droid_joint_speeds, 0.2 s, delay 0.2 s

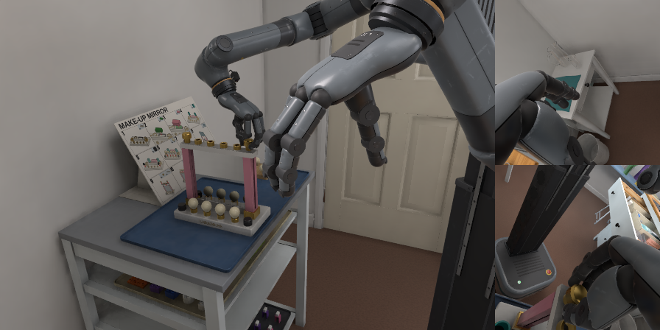R joints 6 73 -20 107 106 -90 -103, 383 -356 1034, 1 0 -100, -56 83 0, 21, tips 17 28 123, 25 66 125, 6 65 124, -13 40 66. L joints 5 1 -12 140 -7 -109 10, 454 204 1198, 0 0 -100, -100 0 0, 96, tips 17 13 122, 29 -106 123, 6 -107 125, -18 -107 121. Torso joints 867. Camera 627 521 1346, -24 -89 -38, -96 28 -4

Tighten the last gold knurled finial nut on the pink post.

[-0.99, 0.31, 0.70, 0.38, 0.21, 1.23, 1.22, 0.98, 0.000, 0.000, 0.000, 0.000, 0.000, 0.000, 0.000, 0.000, 0.000, 0.000, 0.000, -0.007, -0.02, 0.00, -0.02, 0.04, -0.02, -0.01, 0.00, 0.00, 0.000, 0.000, 0.000, 0.000, 0.000, 0.000, 0.000, 0.000, 0.000, 0.000, 0.000, 0.000, 0.000]
